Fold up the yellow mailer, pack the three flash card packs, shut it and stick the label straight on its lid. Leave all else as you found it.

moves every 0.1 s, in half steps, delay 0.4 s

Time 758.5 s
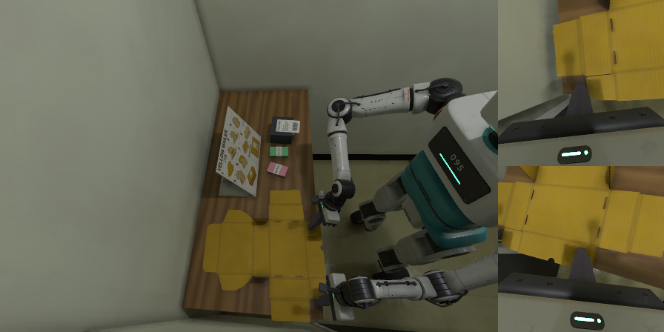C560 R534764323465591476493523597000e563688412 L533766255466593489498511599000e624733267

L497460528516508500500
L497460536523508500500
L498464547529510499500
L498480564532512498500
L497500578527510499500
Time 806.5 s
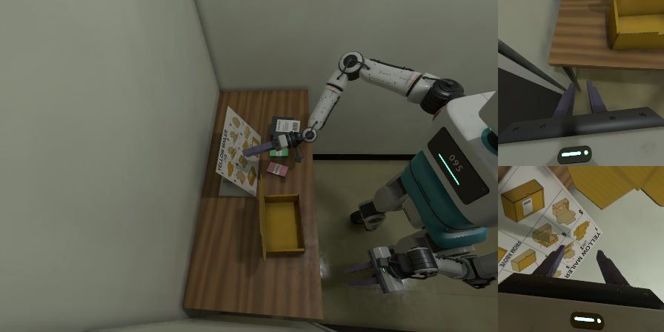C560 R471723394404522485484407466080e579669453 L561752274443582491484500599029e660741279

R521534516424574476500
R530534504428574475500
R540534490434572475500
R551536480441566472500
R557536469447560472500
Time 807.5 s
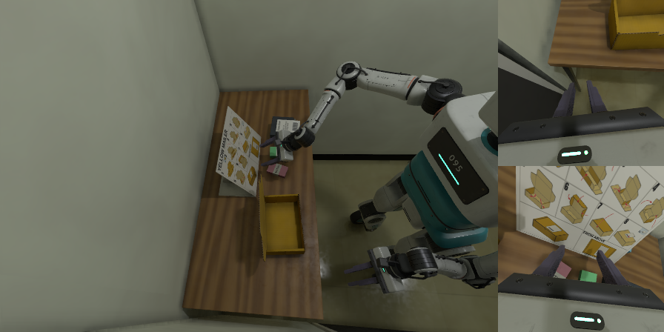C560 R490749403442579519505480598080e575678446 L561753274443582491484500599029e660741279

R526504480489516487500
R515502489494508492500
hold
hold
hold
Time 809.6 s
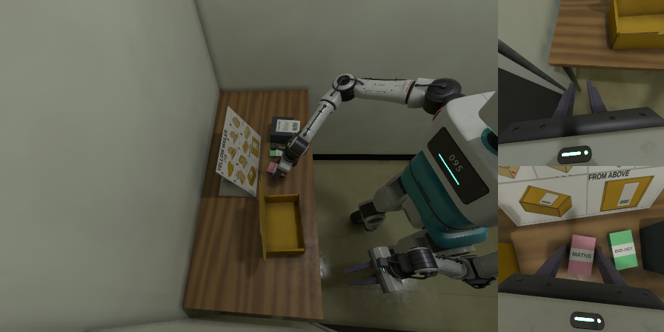C560 R501766395467593514537500593055e573684440 L561753274443582491484500599029e660741279

hold
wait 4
R504472493
R507442481500498500500
R508432454500492500500
R508438428500488498500
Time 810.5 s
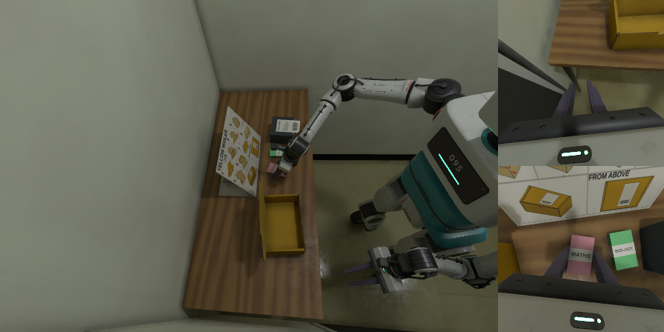C560 R502766395467593514537500593054e573684440 L561753274443582491484500599029e660741279

R508440413500486498500e470476457
R506440411500486500500e471476453
R507444409500486500500e472480447
R507450407500486500500e472484439
R504464404500486500500e475484436
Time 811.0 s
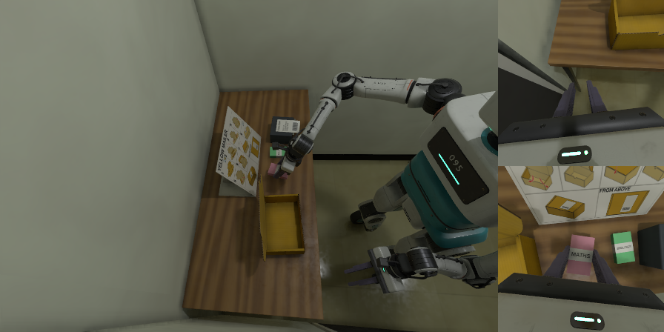C560 R503751382466593511531500595054e568679435 L561753274443582491484500599029e660741279

R501478401500486502500
R500496397500486500500
R496506394498486500500
R494510393498486501500
R494512393500486502500
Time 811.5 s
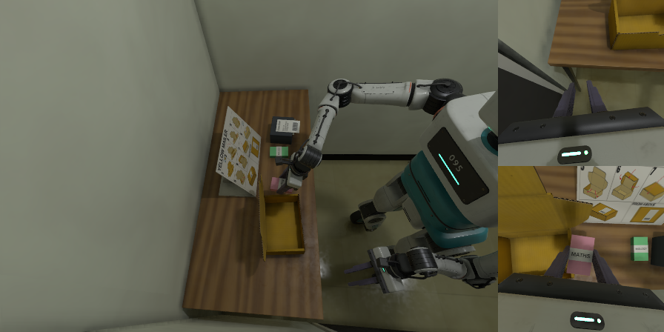C560 R505738357465593507518500598054e561674417 L561753274443582491484500599029e660741279

R497512392500486502500e504496404
R497516398500486502500
R495534424498490501500
R497560454498494501500
R497578479
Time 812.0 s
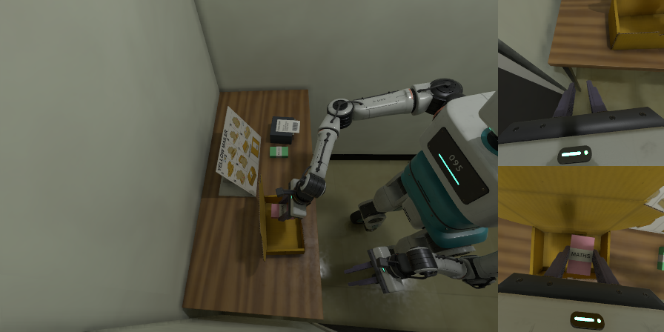C560 R504740327465594502505500600054e560676391 L561753274444582491484500599029e660741279

R500588494
R500576502
R500554502
R500528500
hold
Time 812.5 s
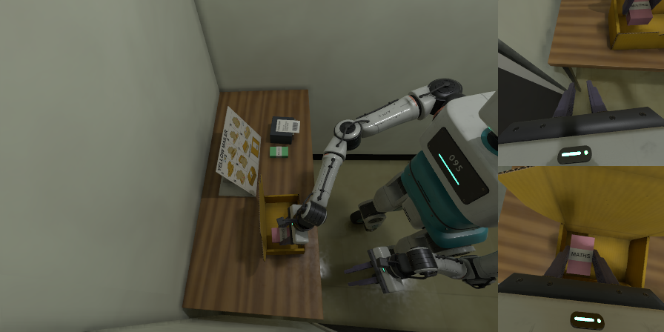C560 R503755312464593500499500600054e564683377 L561753274443582491484500599029e660741279

R500500500
hold
R500500502500500500512
R500500500
hold
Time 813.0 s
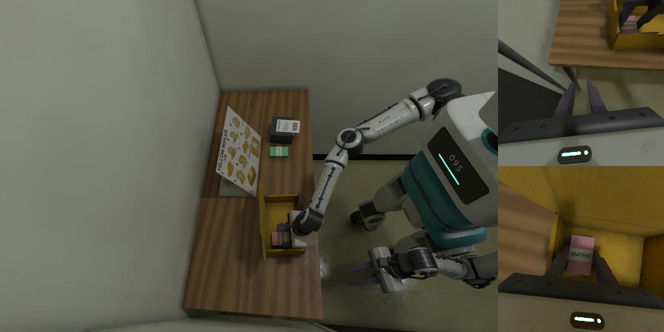C560 R503765312464593499499500600054e566687376 L561753274443582491484500599029e660741279

hold
R500492500
R500456500
R500418502e481456518
R500406508e478448521
R500416516500498498540
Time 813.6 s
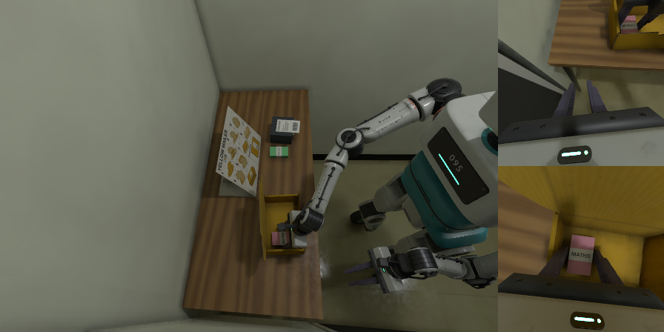C560 R503765312464593499499500600066e566687376 L561753274443582491484500599029e660741279

R498444539500484498540
R501470560500472500540
R502490579500466500540
R502500587500464498540
R502504589500464498530e507498609
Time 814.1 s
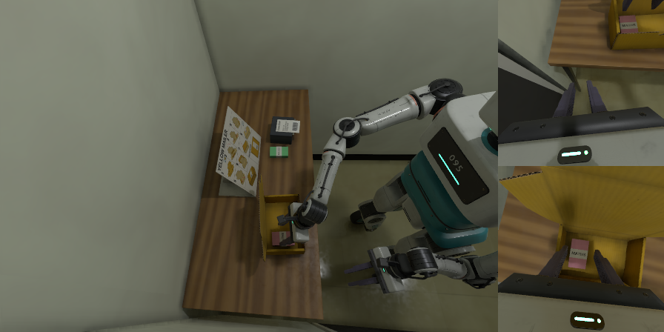C560 R503744315464593498496501600066e561677386 L561753274443582491484500599029e660741279

R502504589500466498500e513494601
R502502587500466498500
R504502588500464498500
R502504589500464500500
R502504589500466500500
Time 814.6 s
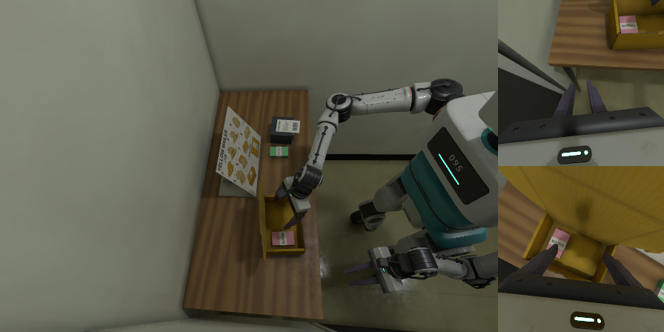C560 R504742338466593487464500593115e561677416 L561753274443582491484500599029e660741279

R502506589500466498500
R502510587500464500500
R500514589502464500500e536494555
R502516589502464500500
R500514589500464500500
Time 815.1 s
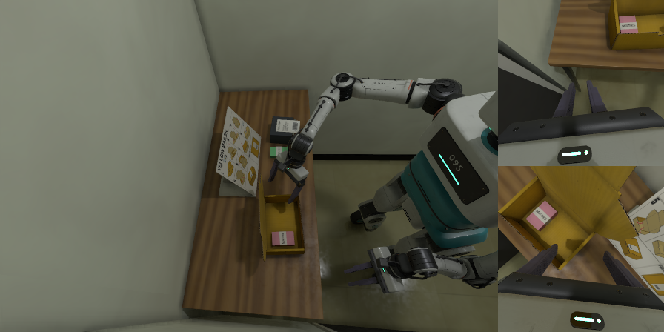C560 R505743365474593475433501574115e570677439 L561753274443582491484500599029e660741279

R500516589500464500500
R500516589500464500500
R502518589502464500500
R502518589502464500500
R500516589500464500500
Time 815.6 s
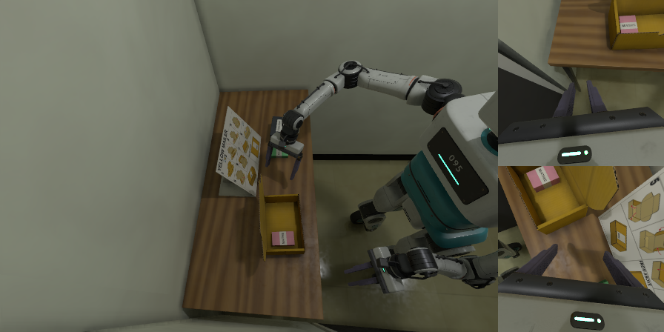C560 R505747387482593468413500550115e579677451 L561753274443582491484500599029e660741279

R500516589500464500500e493500494
R501516583502466500500e490500489
R502510550502480500500e492500492
R502504517
R500500502
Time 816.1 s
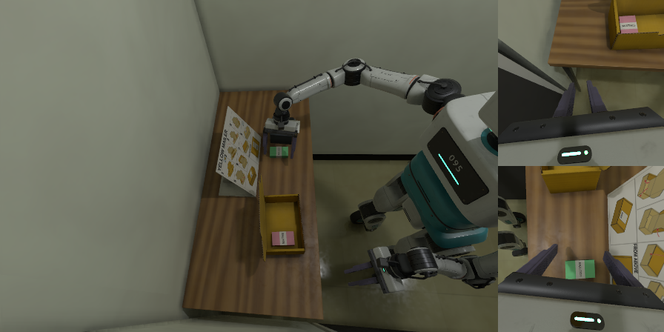C560 R505752414495593463401500514115e581678453 L561752274443582491484500599029e660741279

hold
hold
hold
R504528493
R510556486
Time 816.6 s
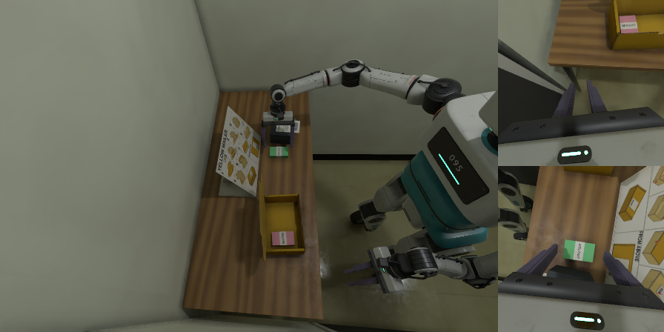C560 R505753421498593464400500505115e580678452 L561753274443582491484500599029e660741279

R509562488500498500500
R502550492
R499528496
hold
R500500500
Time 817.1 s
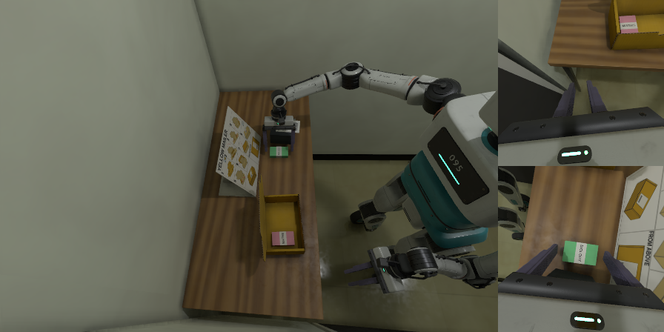C560 R507762419498593464400500505115e581682451 L561753274443582491484500599029e660741279

R500500500500500500460
R500500500500500500460
R500500500500500500460
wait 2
R500500500500500500460
R500500500500500500490
R500500500500500500490
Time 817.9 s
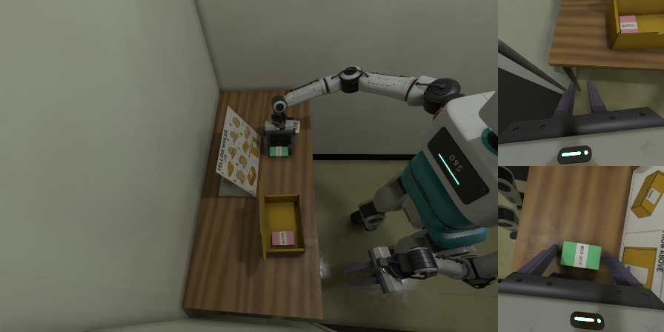C560 R507766418498593464400500505112e580684450 L561753274443582491484500599029e660741279

R500500500500500500490
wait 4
R500472498500502500500
R501448490500506500500
R498448468500518500500
R497464446500530500500
R496472435500536500500e505482512
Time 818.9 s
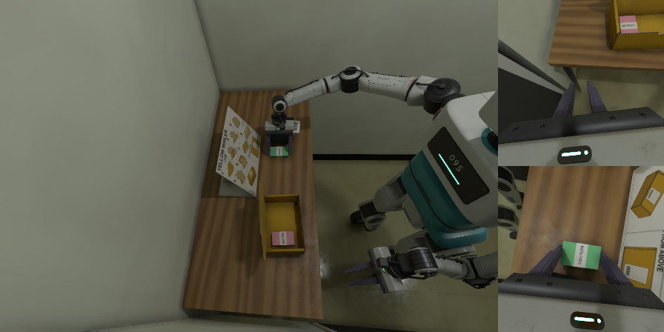C560 R507764418498593464400500505089e581683451 L561753274443582491484500599029e660741279

R498474429498536500500
R498476429498538500500
R498478429498538500500
R496476429498536500500
R496474429499536498500
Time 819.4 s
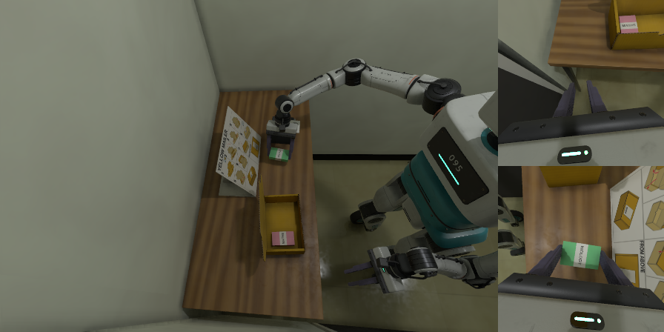C560 R506753402487593467406499535089e583678455 L561753274443582491484500599029e660741279

R498476429500538498500
R498476429500538500500
R498478429500538500500e468490463
R498482429498538500500e467490459
R498484429498536500500
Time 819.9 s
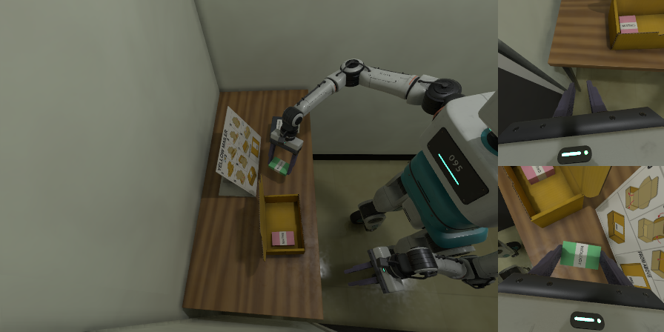C560 R505747384478593472422500563089e578677450 L561753274443582491484500599029e660741279

R498488429500536500500
R496494427500538500500
R496498427500538500500
R496498429500538500500
R496498429500538502500
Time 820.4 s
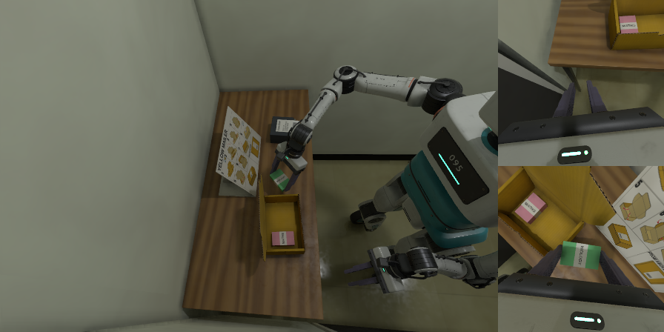C560 R504742364469593482449500586089e569675438 L561753274443582491484500599029e660741279

R498500427500536502500
R499506432500534500500e483498415
R497526448500528500500
R499548465500518502500
R501574482498508501500
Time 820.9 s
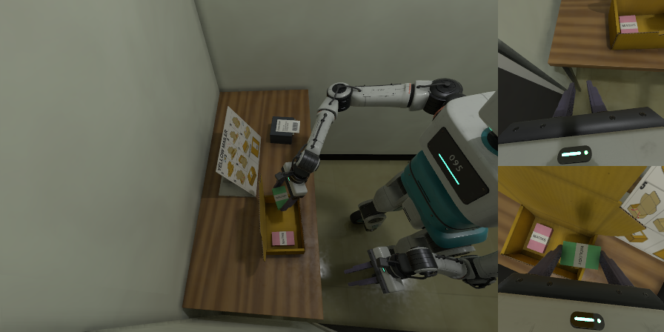C560 R503742342465593495486500599089e561677415 L561753274443582491484500599029e660741279

R500586494
R500578500
R500556500
R500528500
hold
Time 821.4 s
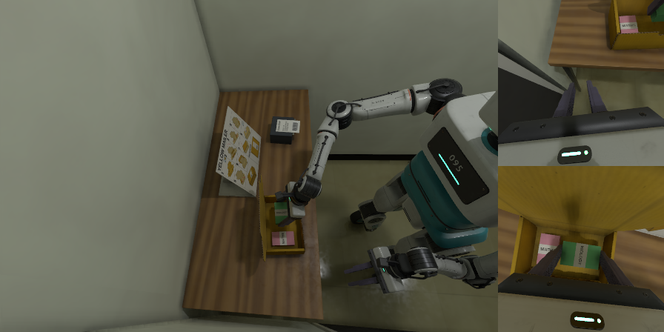C560 R503757336464593499498500600089e561684403 L561753274443582491484500599029e660741279

R502500500
hold
R500500502500502498512
hold
R500500500500500500500
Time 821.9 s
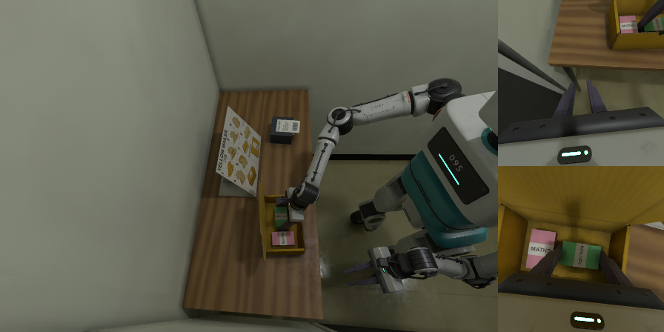C560 R503765336464593499498501600089e562688402 L561753274443582491484500599029e660741279

hold
hold
hold
R500492500
R500454500e490472506
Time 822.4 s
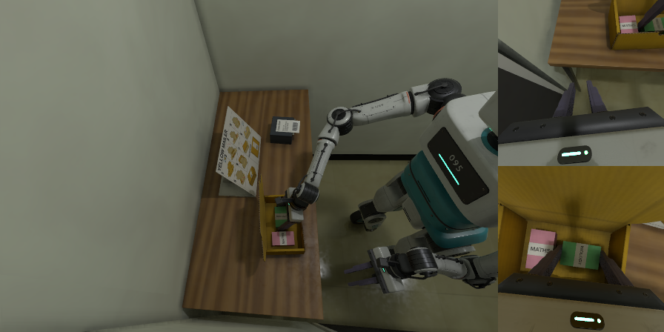C560 R503765336464593499498500600101e562688401 L561753274443582491484500599029e660741279

R500414500500500500514e486452513
R500404508
R503414521500496498500
R505444553503486497500
R508474583505476495500
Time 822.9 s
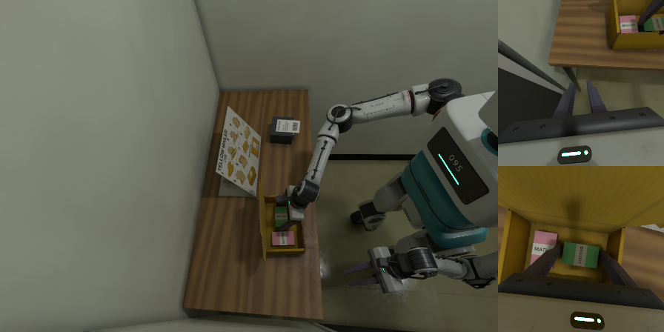C560 R503755336464593499498500600115e561683403 L561753274443582491484500599029e660741279

R508490599503472495500e520484600
R508496605503472495500
R509500608505472495500
R511500608506472493500
R511500608504472493500
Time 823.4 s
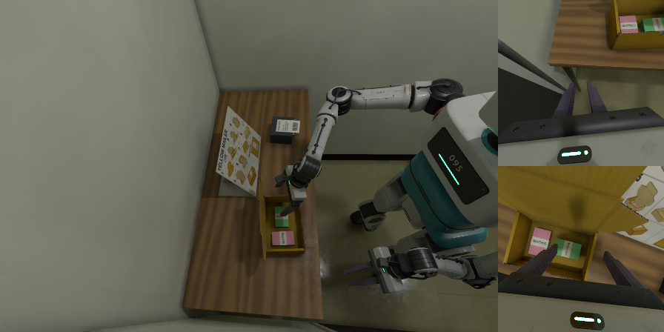C560 R504742352467594496483498598115e562675422 L561753274443582491484500599029e660741279

R509500608504472493500
R509500608505472495500
R511498608505472495500e549486560
R511500608505472495500e548484554
R509500610505472495500e542484544
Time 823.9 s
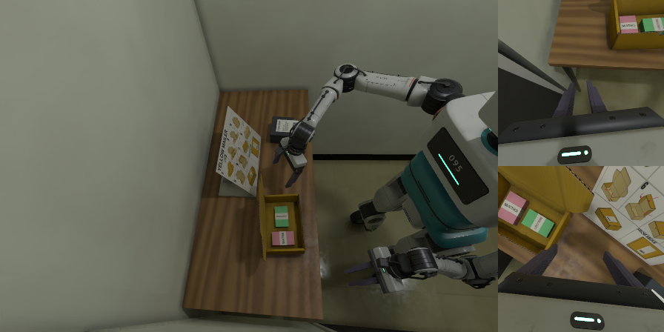C560 R507741382473596491456496590115e574674446 L561753274443582491484500599029e660741279

R509500610506472493500
R511496608504472493500
R511498608503472495500
R511500610505472495500
R511500610505472495500
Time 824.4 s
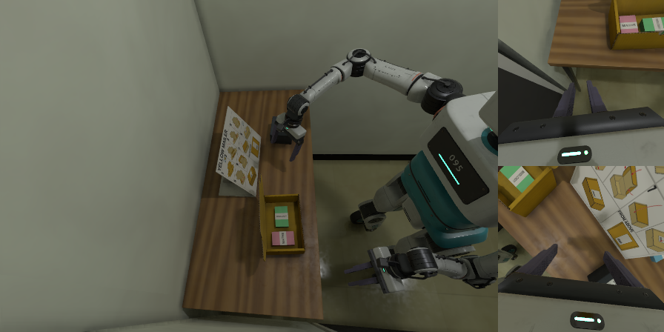C560 R510741412480597489434495575115e587670460 L561753274443582491484500599029e660741279

R509498610505472495500
R511498610505472495500
R511500610505470495500
R509500610505470495500
R509498610505472495500
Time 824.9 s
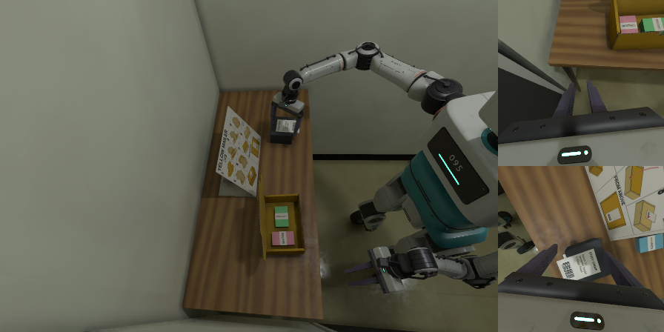C560 R513741443489599488416497554115e594669465 L561753274443582491484500599029e660741279

R509498610507472496500e475490485
R509498603507474498500e470492480
R504498563504484499500
hold
R498500501
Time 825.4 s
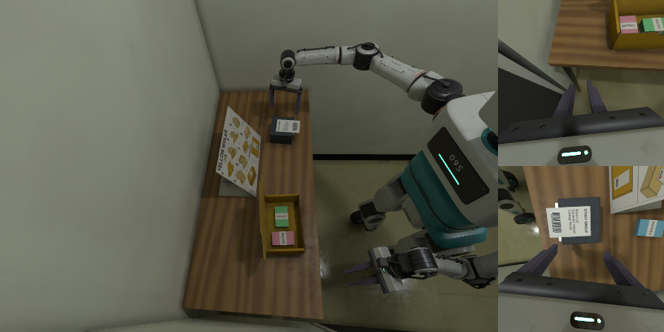C560 R516740473497599490404500529115e592669464 L561753274443582491484500599029e660741279

hold
hold
B507500500
B518500500
B531500500
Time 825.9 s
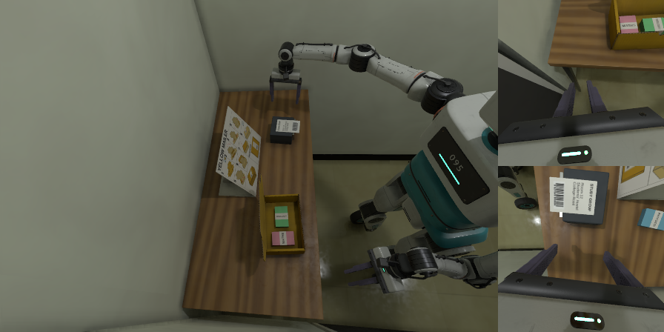C560 R517740481498600491403500522115e589668461 L561753274443582491484500599029e661740279

B542500500
B551500500
B557500500
B561500499
B562500499
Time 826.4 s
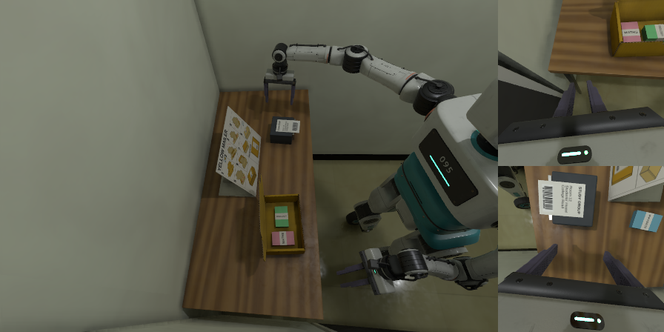C560 R505740479497600491403499523115e577668460 L549752272443582491484500599029e649740277

B561500500
B558500500
B551500500
B542500500
B532500500
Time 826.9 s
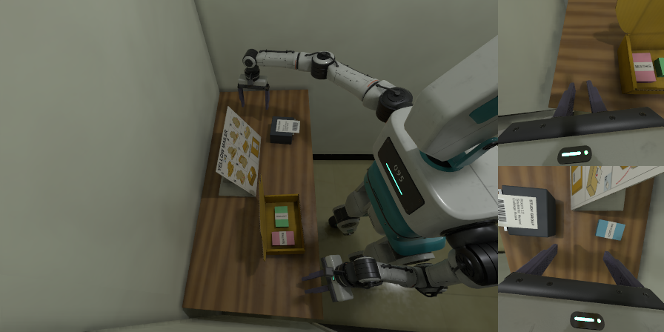C560 R472740474498600491403500523115e544668454 L516753267443582491484500599029e616740272

B520500499
hold
hold
hold
hold
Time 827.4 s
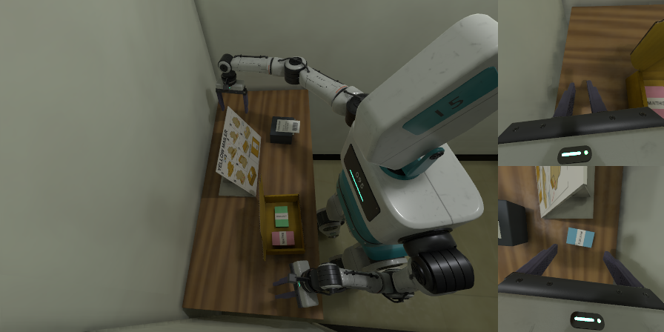C560 R451740471498600491403500523115e523668451 L494753264444582491485500599029e594740268

hold
hold
hold
R502530484496502501500
R504562470491504502500
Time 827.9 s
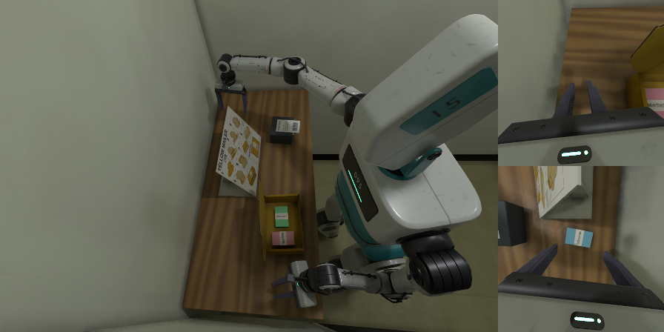C560 R451740471498600491403500523115e523668451 L495753264443582491485500599029e595740268

R504574468489506503500
R503568472489506503500
R503562480
R501556490
R499548496
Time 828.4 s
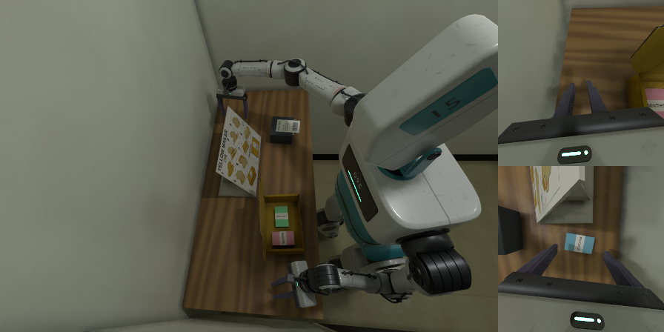C560 R452753466496599485403500526115e525673452 L495753264443582491485500599029e594740268

R499538498
R498522500
hold
hold
R502500500500500500460
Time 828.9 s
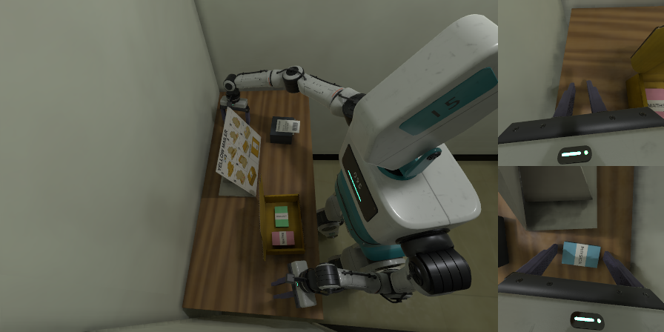C560 R452765463495599484404500527115e523679449 L495753264443582491485500599029e594740268

R500500500500500500460
R500500500500500500460
hold
R500500500500500500460
R500500500500500500460
R500500500500500500490
R500500500500500500490
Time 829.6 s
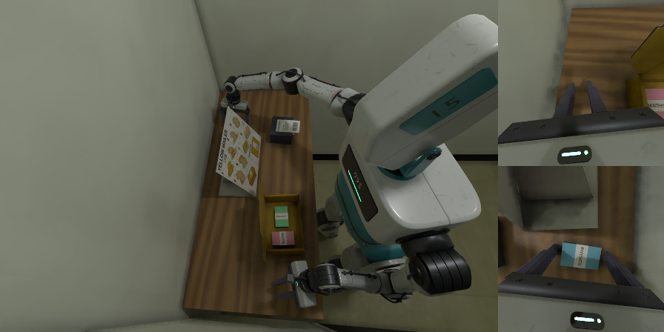C560 R452766463495599484404500527101e523680449 L495753264443582491485500599029e594740268

R500500500500500500490
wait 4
R501472502
R501444504
R501426511
R500418515
R500414516e502460509
R500418516e499466504
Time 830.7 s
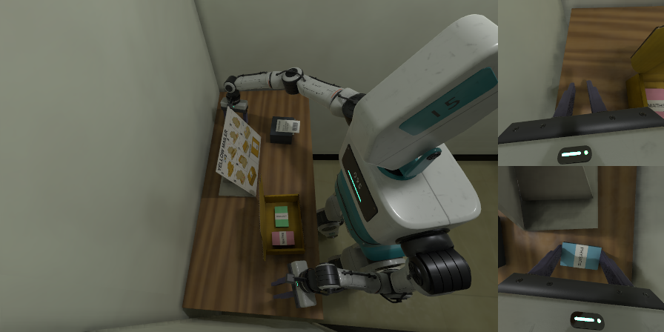C560 R452762464495599484404500527089e525677451 L495753264443582491485500599029e594740268

R499450510e496484501
R501486504
R500500500
hold
B499500500
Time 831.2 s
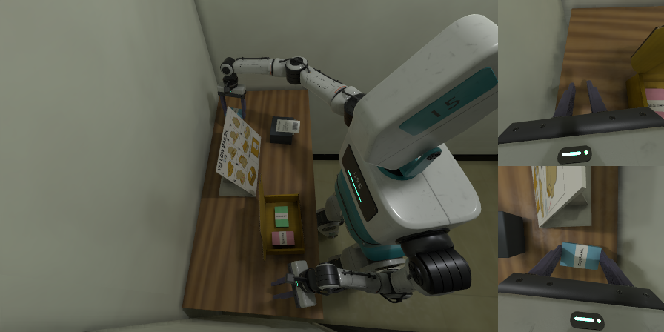C560 R452740468495599484404500527089e526669453 L495753264443582491485500599029e594741268

B492500500
B481500500
B468500500
B457500501
B448500501
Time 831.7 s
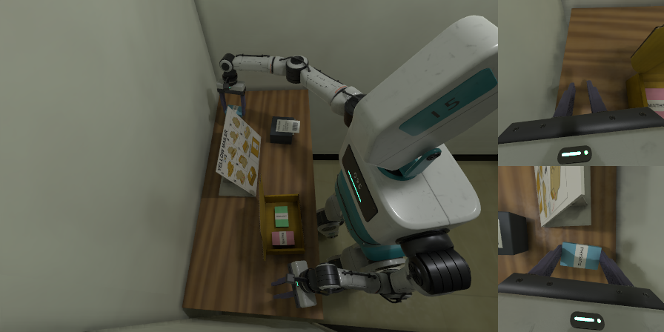C560 R453740468496599484404500527089e527669453 L496753264444582491485500599029e595741269

B442500501
B439500501
B439500501
B442500500
B449500500
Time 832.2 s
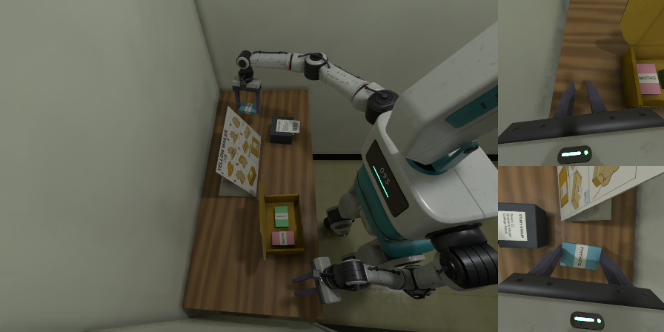C560 R480740472495599484404500526089e551669457 L524753268444582491484500599029e620741272

B458500501
B469500501
B482500500
hold
hold
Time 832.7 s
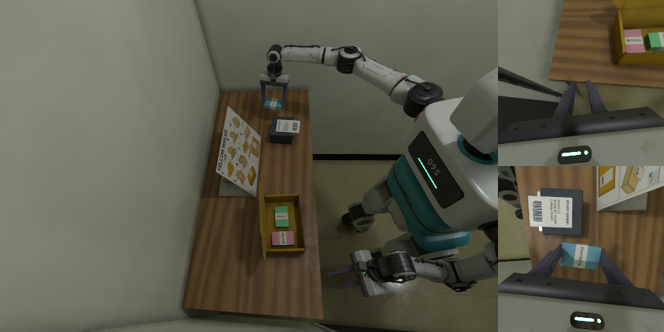C560 R508740476495598484404499526089e580669462 L552752272443582491484500599029e650741277

hold
hold
hold
hold
hold
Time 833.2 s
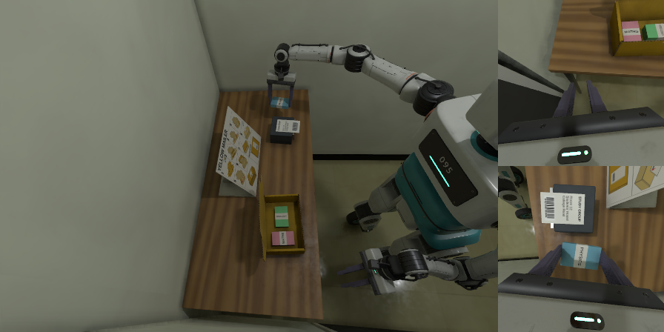C560 R511740476495599484403500526089e585669462 L554753273444582491484500599029e654741278

R497500454500512500500 L462494494499504504471
R495500408500524500500 L426488491500506508500
R493502391500528500500 L412488488500506508500
R495502391498528499500 L412486488499508510500
R495502391498528499500 L412484490499508510500
R494500389498528499500 L414486490499508510500
